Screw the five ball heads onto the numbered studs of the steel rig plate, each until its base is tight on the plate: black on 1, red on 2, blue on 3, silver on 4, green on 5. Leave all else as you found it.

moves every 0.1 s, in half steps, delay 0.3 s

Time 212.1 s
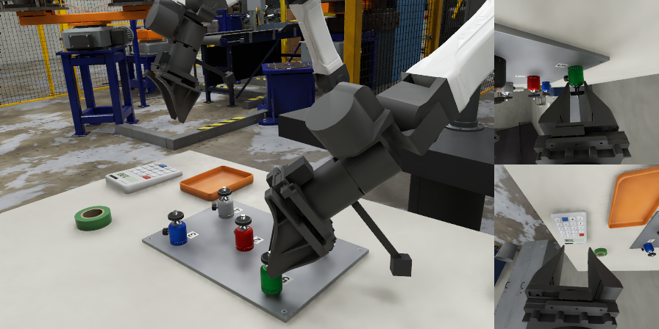C521 R458559484454584471555502417044 L503581368420559511483495402028

L504484511506388505500
L504488508502382507500
L506496502501378506500
L507498498499378504500
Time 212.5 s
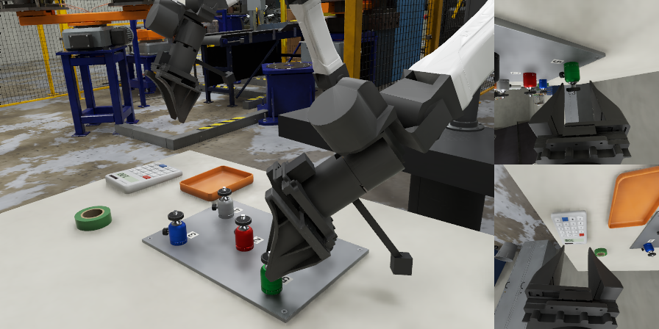C521 R458559484454584471555502417044 L502580367418557502494495400047

L500496497498380506500
L499498502496406505500
L503508505497448500500
L507518511
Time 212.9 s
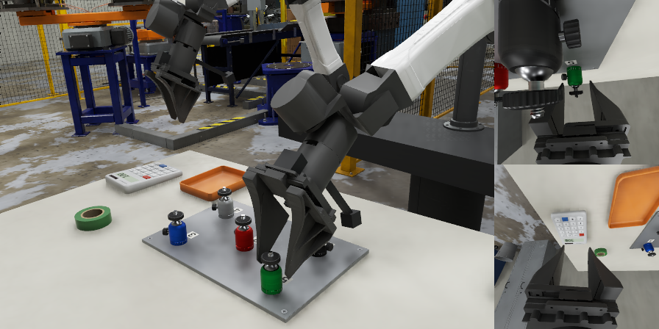C521 R458559484454584471555502417044 L504581368442557442569497428047

hold
hold
L497504498501546498461
L493492492500592500500
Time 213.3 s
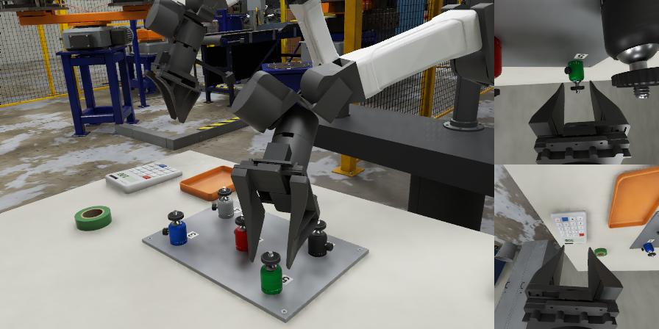C521 R458559484454584471555502417044 L504579368469555422593499463047

L505484497497618498500
L493484505497624500500
L498498506500622497500
L501510508499622494500
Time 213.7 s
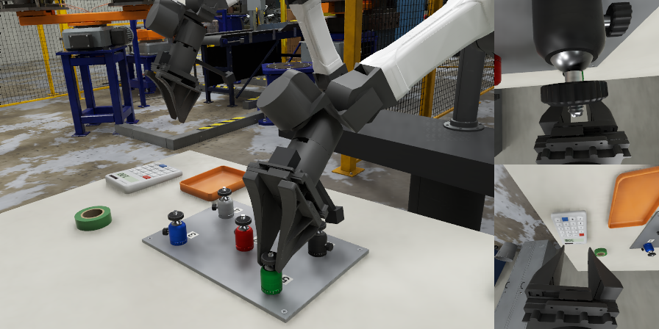C521 R458559484454584471555502417044 L503579367443555439572498431024

L502510507499622494500
L502504504499608494523
L502490501500532500500
L502482497500446503500
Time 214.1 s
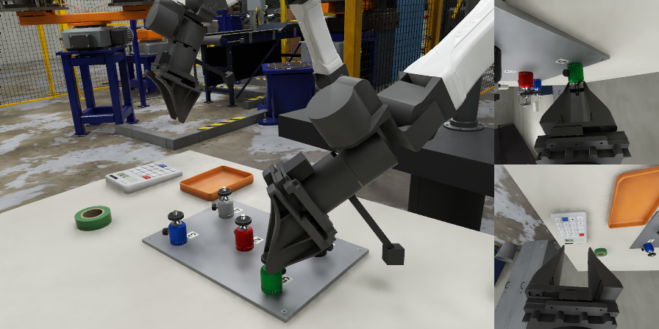C521 R458559484454584471555502417044 L502580368417556500497496400024

L512490507504396501500
L504484511503382505500
L504490508502382507500
L507498501501382506500
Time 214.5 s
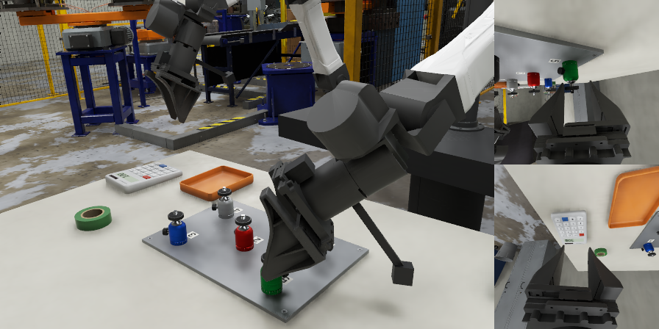C521 R458559484454584471555502417044 L502580367418557504492495400047

L505496497499382504500
L500496497498392506461
L494492498498464506500
L496490502499550502500
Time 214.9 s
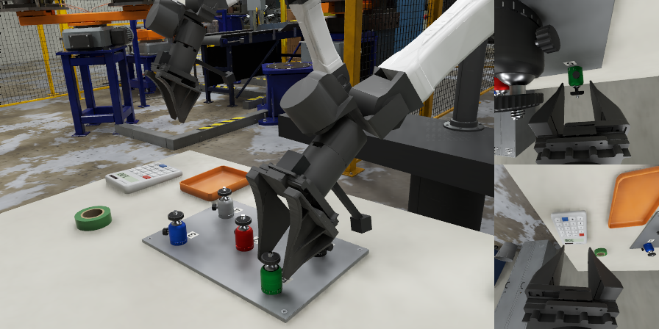C521 R458559484454584471555502417044 L504581369440557444567497426047

L493492505498606499500
R501492498 L495494506497622498500
L499506507498622496500
L502520507499622492500
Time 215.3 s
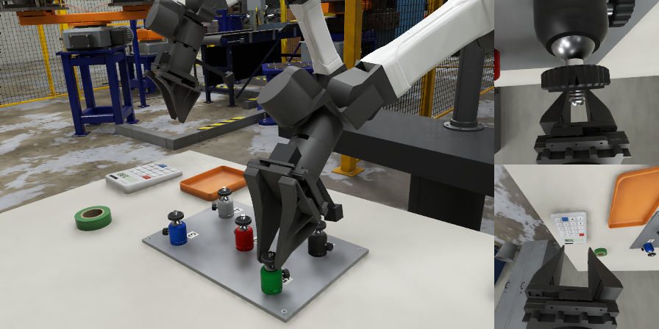C521 R458559484454584471555502417044 L503578367450554433580499440024

L503520505499622492500
L505514504498612493523
L504502501498542499500
L504490495499456502500
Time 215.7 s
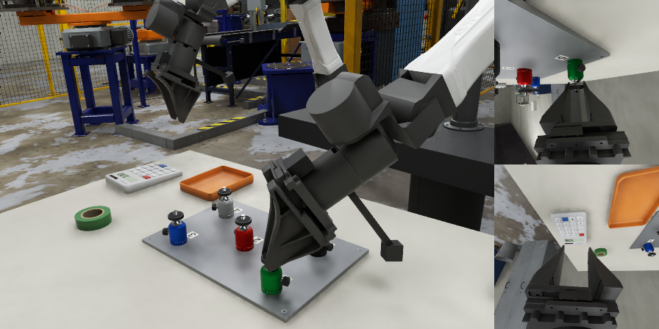C521 R458559484454584471555502417044 L502579368417555490510496401024

L510492503504402501500
L504482508503386505500
L502486507502382507500
L503494502501380506500
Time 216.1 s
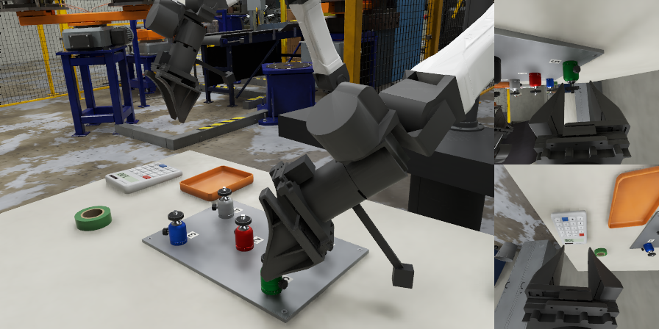C521 R458559484454584471555502417044 L502580367418557507488495401047

L504494498498380506500
L500496497496384505461
L497494498498448503500
L497490500499536502500
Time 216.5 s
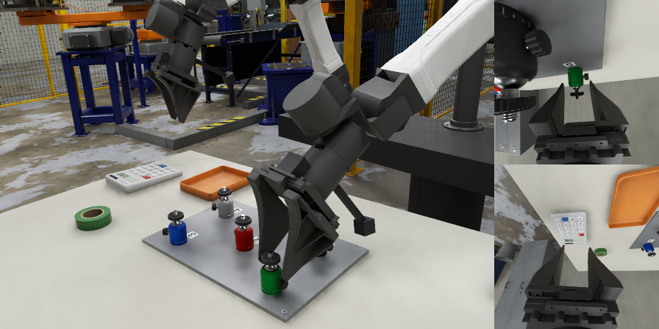C521 R458559484454584471555502417044 L504581369438557446564497423047

L495492506500598500500
L497494508498620499500
L499504507499622494500
L504518508501622493500
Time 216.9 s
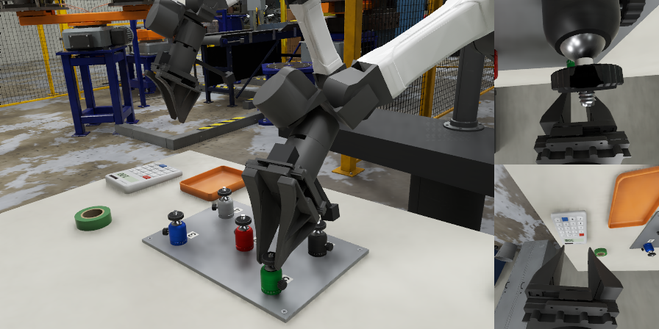C521 R458559484454584471555502417044 L503578367446554435576498435024

L507520508502622491500
L505516504499620492523
L506504502499558494500
L507494498500470500500
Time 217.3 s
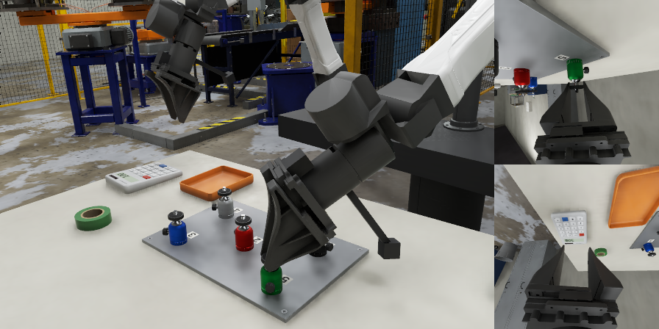C521 R458559484454584471555502417044 L502579368418555486514496401024

L512494502504408501500
L507486508503386505500
L501482506502382507500
L503490502501380506500
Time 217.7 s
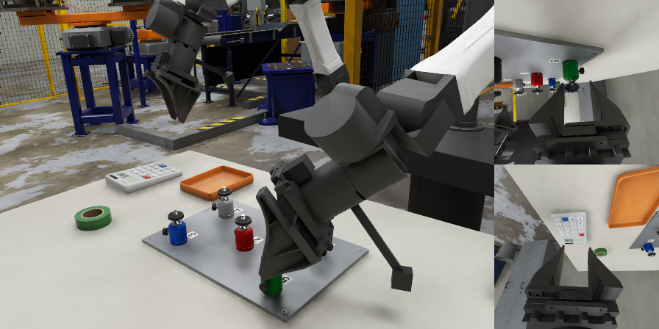C521 R458559484454584471555502417044 L502580367418557510484495401047

L504494498501378506500
L500494497498380506500
L499500502496406505500
L503508505497452500500
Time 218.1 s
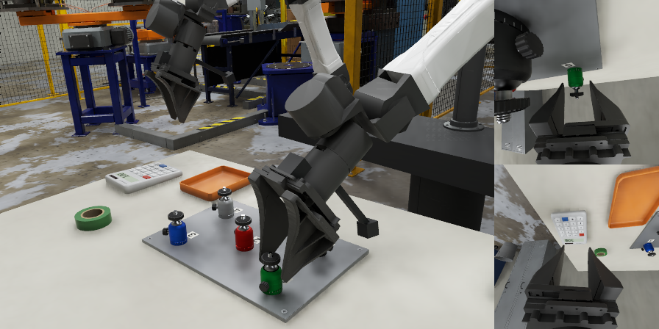C521 R458559484454584471555502417044 L504581369437558449561497421047

L507518511499486494500
L504518508499498494500
hold
hold
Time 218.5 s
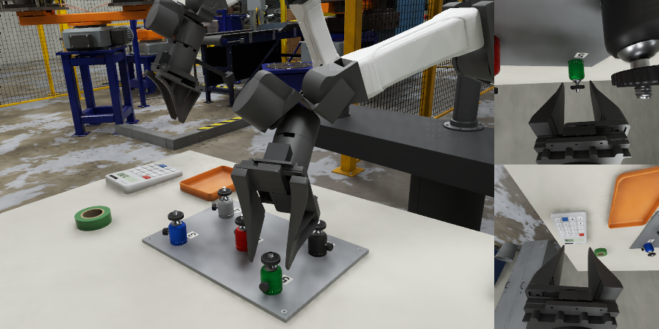C521 R458559484454584471555502417044 L503578367468555423592500462047

L495496496500544500461
L493484492499592502500
L500478500500620500500
L496482505498622499500
